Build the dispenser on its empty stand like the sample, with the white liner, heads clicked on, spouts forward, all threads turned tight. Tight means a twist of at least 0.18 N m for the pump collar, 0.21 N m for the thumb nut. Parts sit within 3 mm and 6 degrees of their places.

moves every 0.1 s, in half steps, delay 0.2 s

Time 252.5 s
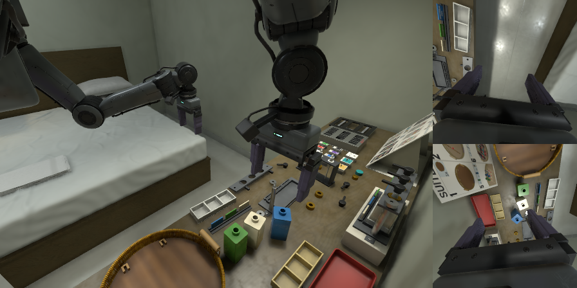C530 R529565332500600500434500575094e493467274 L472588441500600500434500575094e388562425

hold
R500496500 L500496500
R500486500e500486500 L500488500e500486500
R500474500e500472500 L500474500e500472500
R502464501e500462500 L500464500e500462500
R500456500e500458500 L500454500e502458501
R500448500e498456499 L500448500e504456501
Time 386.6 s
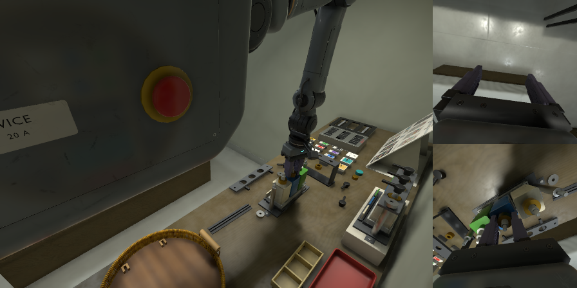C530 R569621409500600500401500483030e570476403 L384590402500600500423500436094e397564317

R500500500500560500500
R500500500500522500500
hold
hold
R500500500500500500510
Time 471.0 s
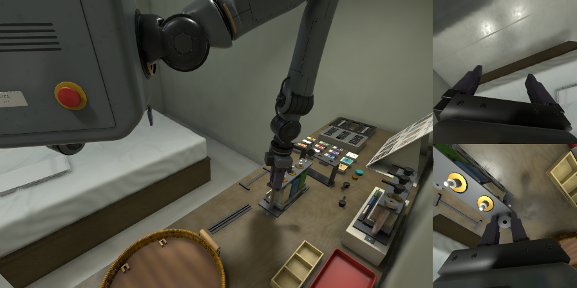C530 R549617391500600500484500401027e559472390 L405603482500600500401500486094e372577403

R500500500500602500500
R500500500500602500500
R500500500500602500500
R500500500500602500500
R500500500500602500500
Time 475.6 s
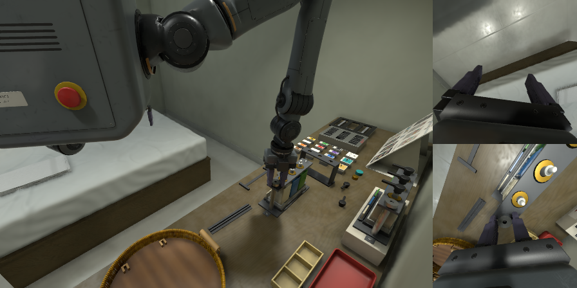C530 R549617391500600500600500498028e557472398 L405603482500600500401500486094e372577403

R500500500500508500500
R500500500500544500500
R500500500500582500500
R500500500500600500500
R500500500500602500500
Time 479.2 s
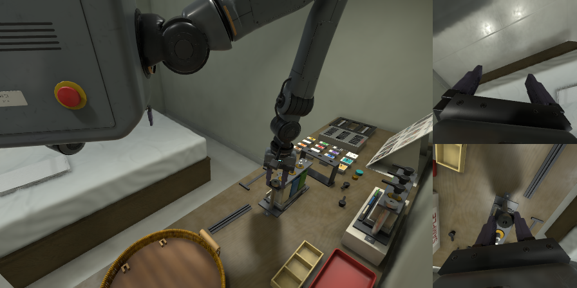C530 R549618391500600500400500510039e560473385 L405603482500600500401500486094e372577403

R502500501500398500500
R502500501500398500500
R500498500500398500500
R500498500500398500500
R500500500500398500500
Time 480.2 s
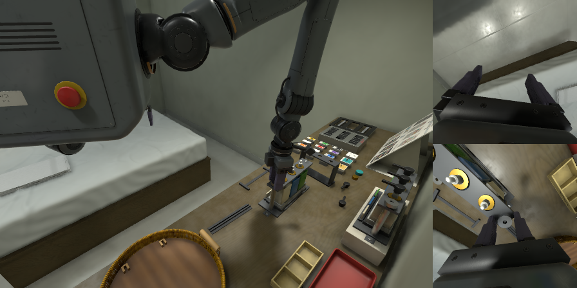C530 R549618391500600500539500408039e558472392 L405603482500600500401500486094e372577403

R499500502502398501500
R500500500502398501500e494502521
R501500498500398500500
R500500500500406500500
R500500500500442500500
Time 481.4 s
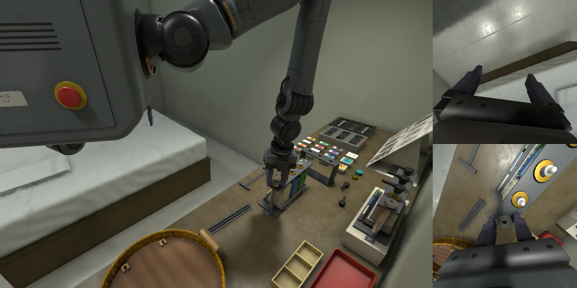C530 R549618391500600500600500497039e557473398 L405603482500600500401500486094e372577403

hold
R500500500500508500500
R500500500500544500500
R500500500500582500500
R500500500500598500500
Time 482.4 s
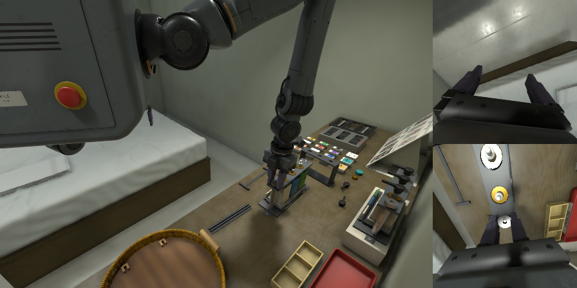C530 R549618391500600500541500409027e558472393 L405603482500600500401500486094e372577403

R500500500500602500500
R500500500500602500500
R500500500500602500500
R500500500500600500500
R500500500500602500500
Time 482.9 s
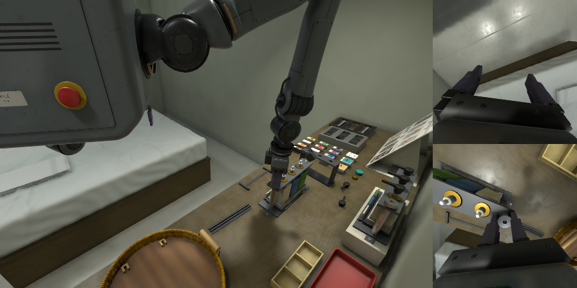C530 R549618391500600500456500410027e559473389 L405603482500600500401500486094e372577403

R500500500500602500500
R500500500500602500500
R500500500500602500500
R500500500500602500500
R500500500500602500500
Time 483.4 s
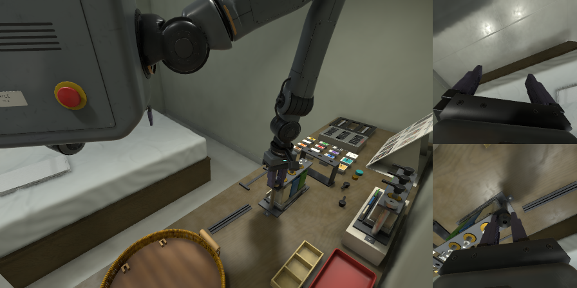C530 R549618391500600500400500497027e560473385 L405603482500600500401500486094e372577403

R500500500500602500500
R500500500500594500500
R500500500500558500500
R500500500502520501500
hold
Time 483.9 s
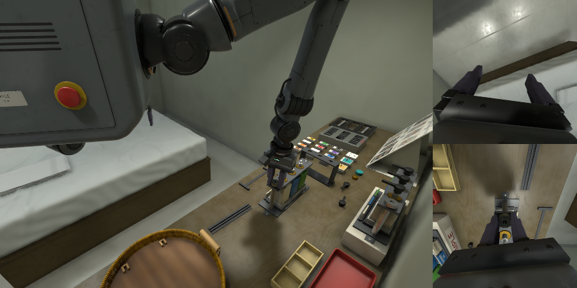C530 R549618391500600500429500570027e560473382 L405603482500600500401500486094e372577403

hold
R500500500500500500512
hold
hold
hold
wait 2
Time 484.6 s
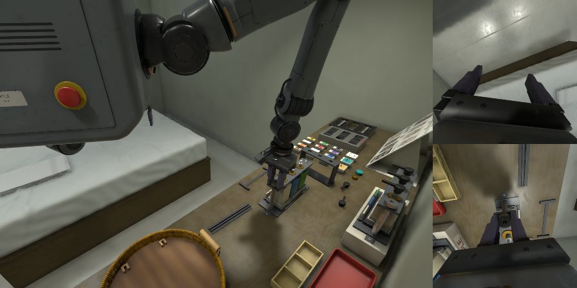C530 R549618391500600500432500573040e560473382 L405603482500600500401500486094e372577403

R500500500500492500500
R500500500500456500500
R500500500500418500500
R500500500500402500500
R502500501500398500500
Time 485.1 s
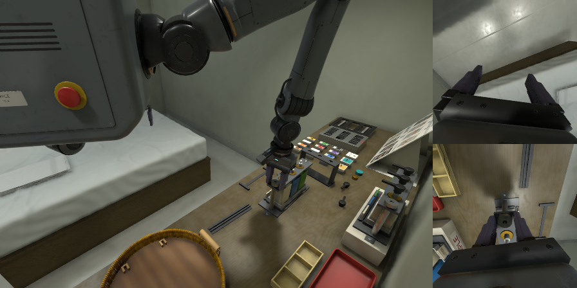C530 R549618391500600500416500555039e560473383 L405603482500600500401500486094e372577403

R502500501500398500500
R500500500500400500500
R500500500500398500500
R500500500500398500500
R500500500500398500500
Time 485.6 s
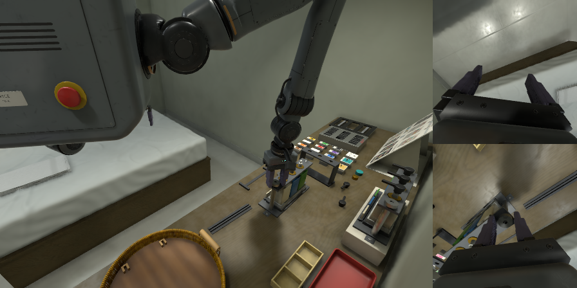C530 R549618391500600500412500453039e559473387 L405603482500600500401500486094e372577403

R499500502500398500500
R500500500500398500500
R501500498500400500500e495500519
R500500500501400498500
R500500500501398498500
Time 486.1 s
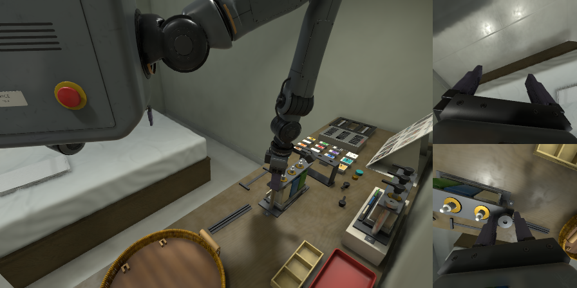C530 R549618391500600500490500400039e559473391 L405603482500600500401500486094e372577403

R500500500500398500500
R500500500500398500500
R500500500500398500500
R500500500500400500500
R500500500500398500500
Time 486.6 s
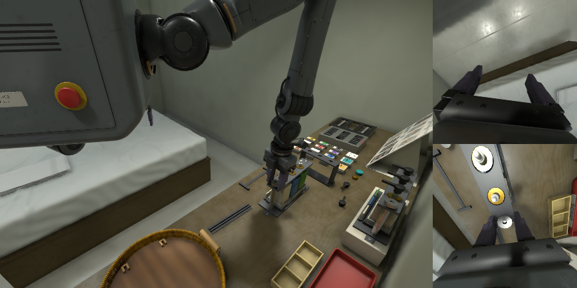C530 R549618391500600500571500430039e558473395 L405603482500600500401500486094e372577403

R500500500500404500500
R500500500500442500500
R500500500
R500500500500498500500
R500500500500500500461
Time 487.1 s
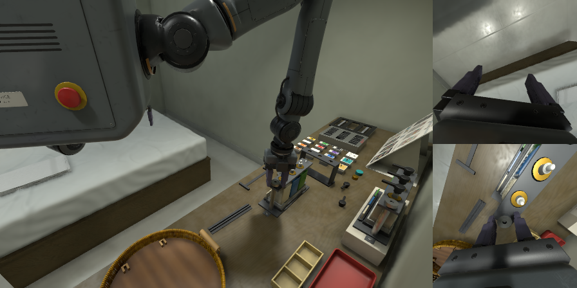C530 R549618391500600500600500497039e557473398 L405603482500600500401500486094e372577403

hold
hold
hold
hold
hold
R500500500500508500500
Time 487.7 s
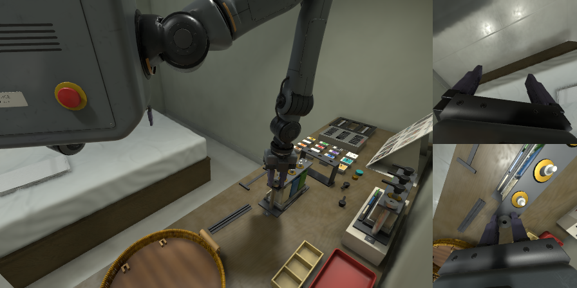C530 R549618391500600500600500497028e557473398 L405603482500600500401500486094e372577403

R500500500500542500500
R500500500500580500500
R500500500500598500500
R500500500500600500500
R500500500500600500500
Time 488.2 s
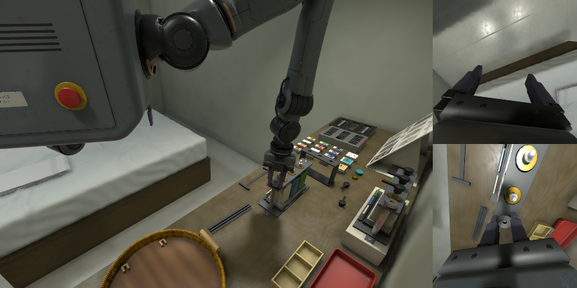C530 R549618391500600500585500448027e558473395 L405603482500600500401500486094e372577403

R500500500500600500500
R500500500500602500500
R500500500500602500500e503500492
R500500500500600500500
R500500500500600500500
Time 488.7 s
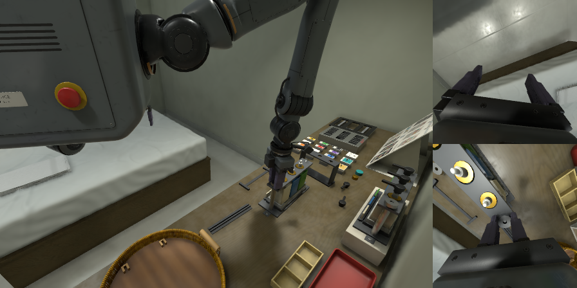C530 R549618391500600500495500400027e559473392 L405603482500600500401500486094e372577403

R500500500500600500500
R500500500502600501500
R500500500500600500500
R500500500500602500500
R500500500500600500500
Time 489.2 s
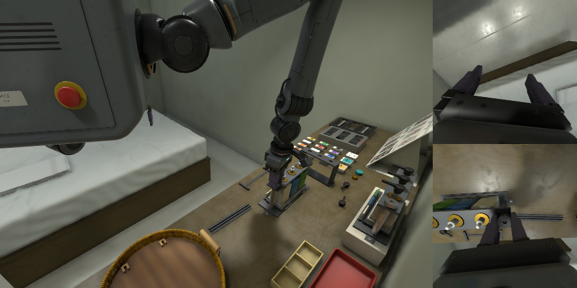C530 R549618391500600500421500439027e559473388 L405603482500600500401500486094e372577403

R500500500500600500500
R500500500500600500500
R500500500500600500500
R500500500500602500500
R500500500500594500500
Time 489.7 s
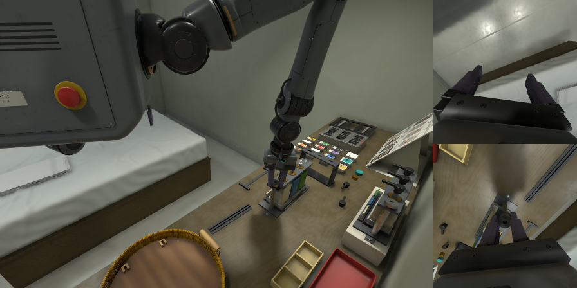C530 R549618391500600500408500540027e560473384 L405603482500600500401500486094e372577403

R500500500500558500500
hold
hold
hold
R500500500500524500500
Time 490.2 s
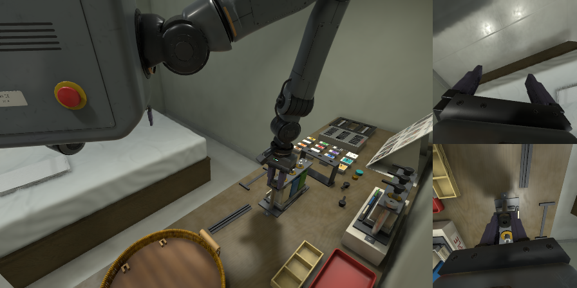C530 R549618391500600500428500569027e560474382 L405603482500600500401500486094e372577403

R500500500500544500500
R500500500500532500500
hold
hold
R502500501500502500512
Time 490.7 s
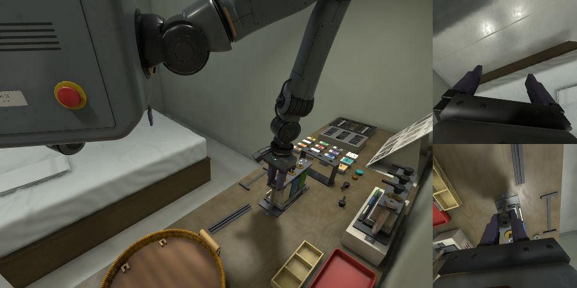C530 R549618391500600500443500582027e560474382 L405603482500600500401500486094e372577403

hold
hold
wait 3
R498500499
hold
hold
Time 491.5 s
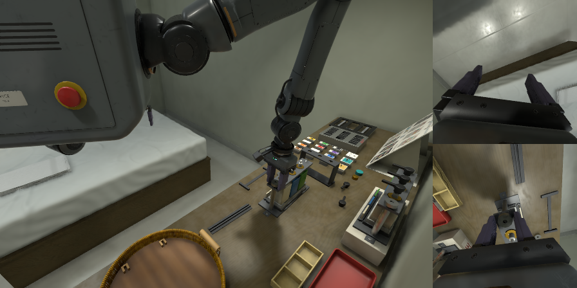C530 R549618391500600500444500583039e560474382 L405603482500600500401500486094e372577403

hold
R502472505500490500500
R506446513500478500500
R514454526500456500500
R517474536500436500500
R519488541500428500500
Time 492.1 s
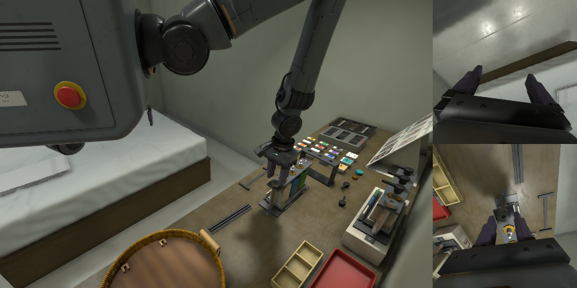C530 R550611393500600500434500575039e557466381 L405603482500600500401500486094e372577403

R521496542500426500500
R518498543500424500500
R518500543500424500500
R520504544500426500500e501510526
R519506541500426500500e500510528
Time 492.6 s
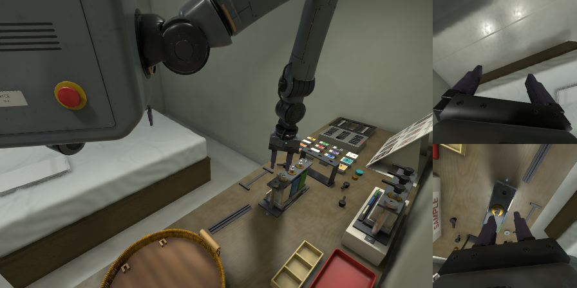C530 R556608406500600500400500507039e556466385 L405603482500600500401500486094e372577403

R519510541500426500500
R519514541501426498500
R519520541501426498500
R520524544500426500500
R520526544500426500500
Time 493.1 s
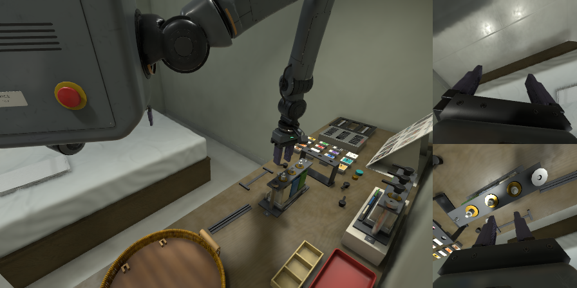C530 R561612417500600500421500439039e558471392 L405603482500600500401500486094e372577403

R519530541500426500500
R519534541500424500500e508542524
R518538543500424500500e509546522
R518546543501426498500e512556515
R518554543501426498500
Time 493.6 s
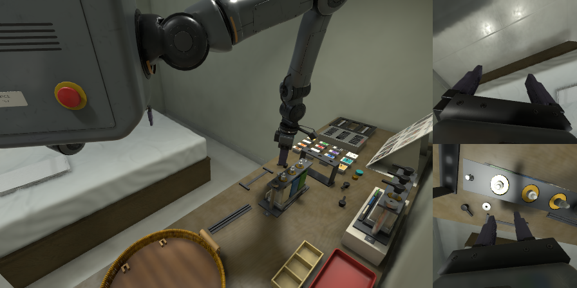C530 R567620428500600500474500403039e560482398 L405603482500600500401500486094e372577403

R517564540500428500500
R517568540502432501500
R517570530503448499500
R513566516501466498500
R504546508500482500500
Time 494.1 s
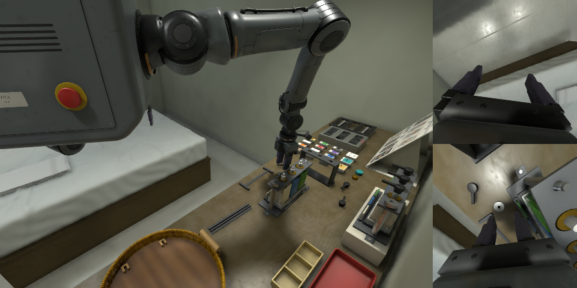C530 R572637439499600500540501408039e565511392 L405603482500600500401500486094e372577403

hold
hold
hold
R495504502501502498500
R493508506500504500500
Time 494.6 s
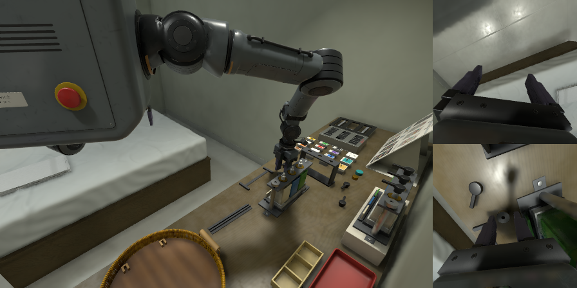C530 R573644441499600500550501413039e564523387 L405603482500600500401500486094e372577403

R495518507500504500500
R499526504
R498522499
R500512500
R502506501
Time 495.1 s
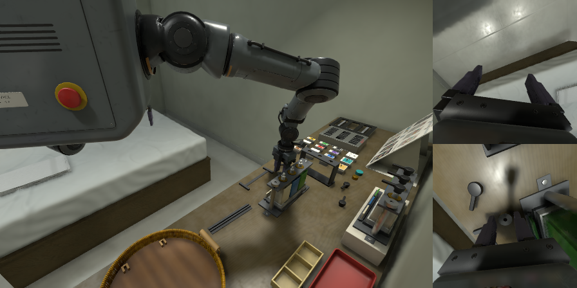C530 R571649442500600500548500412039e562530386 L405603482500600500401500486094e372577403

hold
hold
R500498500500500500461
hold
hold
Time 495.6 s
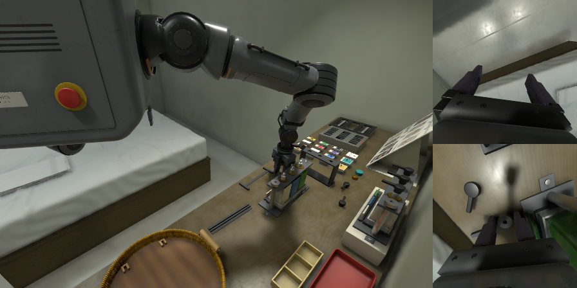C530 R572650442500600500548500412039e562531386 L405603482500600500401500486094e372577403

hold
hold
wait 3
R503472499500490500500
R508442496500476500500
R515428495500464500500
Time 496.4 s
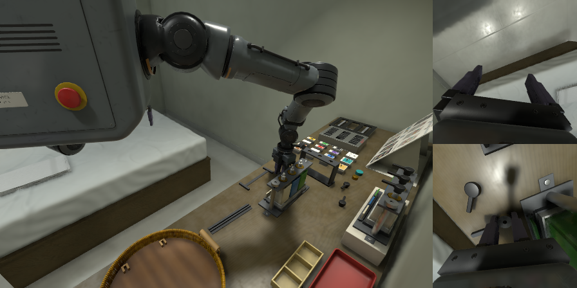C530 R572649441500600500549500413029e563528387 L405603482500600500401500487094e372577403

R511428493500454500500e501360560
R509426488500446500500e485360565
R514416486499438502500e473368556
R520414482497434501500
R518430485498434499500
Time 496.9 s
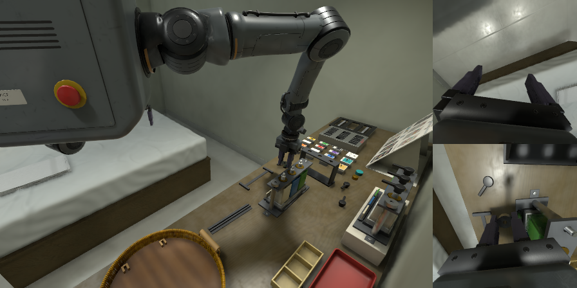C530 R574629440500600501580500440029e562492401 L405603482500600500401500486094e372577403

R516456485500434500500
R517472483500432500500
R518480485500430500500
R517484487500430500500
R518486485500430500500
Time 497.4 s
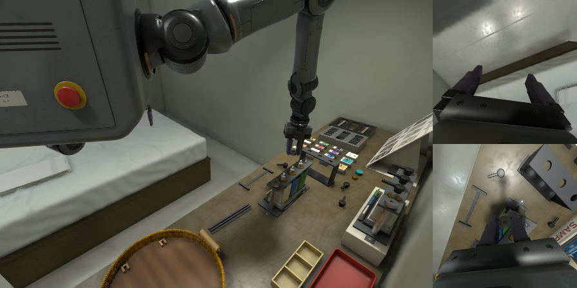C530 R579614435500600500600500502029e555476407 L405603482500600500401500486094e372577403

R518488485500430500500
R518488485500428500500e482490525
R518488485500430500500
R517488487500430500500
R518488485500430500500
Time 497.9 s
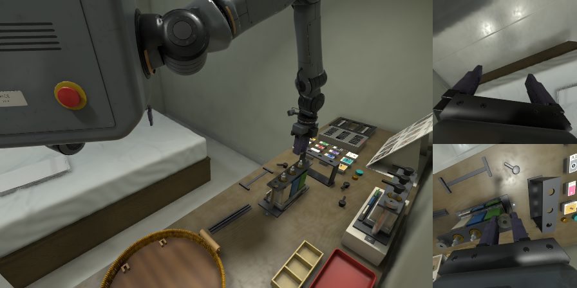C530 R585610430500600500571500570029e551473413 L405603482500600500401500486094e372577403

R518490485500430500500
R518490485500430500500
R516490487500440500500
R507494494500468500500
hold
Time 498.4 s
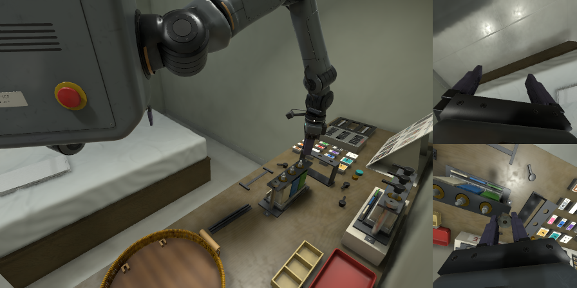C530 R589608427500600500519500598029e548473417 L405603482500600500401500486094e372577403

hold
R500500500
R500506500
R500522500
R500532500
